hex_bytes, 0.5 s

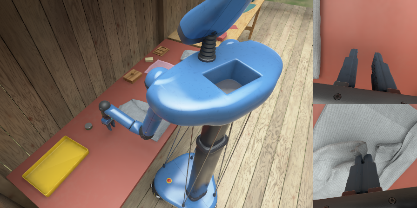R -36 1152 1000, -19 98 -7, 8 -5 -99, 3. L -364 1163 876, 0 100 0, -54 0 -84, 27. Base. Camera 2055, -2 73 69, 100 3 0

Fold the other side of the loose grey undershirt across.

73AA16A896D084E586FFF800800800800800800B7C800800800
